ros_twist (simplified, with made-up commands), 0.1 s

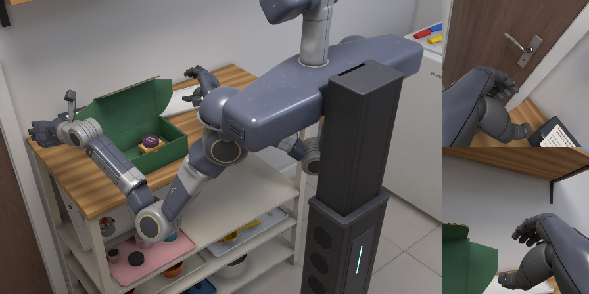R 541 9 216, 89 17 -43, 45 -52 73, 61, tips 15 7 125, 21 83 126, 4 84 125, -12 84 121, -28 86 109. L 659 417 182, 81 -41 -42, -45 -89 0, 55, tips 15 -12 124, 21 -81 125, 4 -81 125, -12 -83 122, -27 -84 109. Base. Camera -669 792 994, 65 -49 -58, -61 -79 -2

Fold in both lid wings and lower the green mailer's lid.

right_twist: {linear: {x: 0.115, y: -0.131, z: -0.041}, angular: {x: 1.02, y: 0.31, z: -0.14}}
right_gripper: {position: 0.057}
right_thumb: {thumb_x: 0.000, thumb_y: 0.000, thumb_z: 0.000}
right_index: {index_x: 0.000, index_y: 0.000, index_z: 0.000}
right_middle: {middle_x: 0.000, middle_y: 0.000, middle_z: 0.000}
right_ring: {ring_x: 0.000, ring_y: 0.000, ring_z: 0.000}
right_little: {little_x: 0.000, little_y: 0.000, little_z: 0.000}
left_twist: {linear: {x: 0.000, y: 0.000, z: 0.000}, angular: {x: 0.00, y: 0.00, z: 0.00}}
left_gripper: {position: 0.055}
left_thumb: {thumb_x: 0.000, thumb_y: 0.000, thumb_z: 0.000}
left_index: {index_x: 0.000, index_y: 0.000, index_z: 0.000}
left_middle: {middle_x: 0.000, middle_y: 0.000, middle_z: 0.000}
left_ring: {ring_x: 0.000, ring_y: 0.000, ring_z: 0.000}
left_little: {little_x: 0.000, little_y: 0.000, little_z: 0.000}
cmd_vel: {linear: {x: 0.000, y: 0.000}, angular: {z: 0.00}}
